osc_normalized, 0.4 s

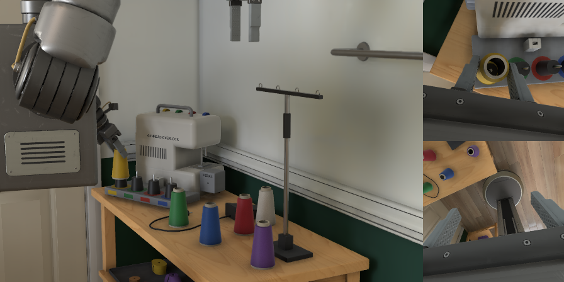R 456 27 539, 0 0 -100, 0 -100 0, 110. L 300 864 148, 54 24 -81, 38 -92 -2, 43. Base. Camera 40 -1218 544, 26 95 -17, 96 -27 0

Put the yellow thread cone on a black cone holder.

[0.000, 0.000, 0.000, 0.000, 0.000, 0.000, -1.00, -0.005, -0.004, -0.147, 0.003, -0.003, 0.000, -0.14, 0.000, 0.000, 0.000]
